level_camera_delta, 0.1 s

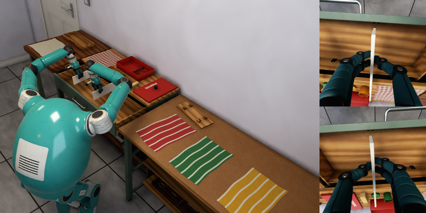R -374 1182 1681, 13 98 17, -70 -3 72, 0, tips 0 -8 145, 12 8 146, -12 8 146. L -555 1184 1873, 19 98 11, -69 5 72, 0, tips 0 8 145, 12 -8 147, -12 -8 146. Base. Camera 2082, 3 61 79, 100 -5 0

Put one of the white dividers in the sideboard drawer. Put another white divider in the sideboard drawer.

R499513498501500499500t500526484i500478488m500476487 L498513500501500499500t500474485i500524487m500524486 B500500500
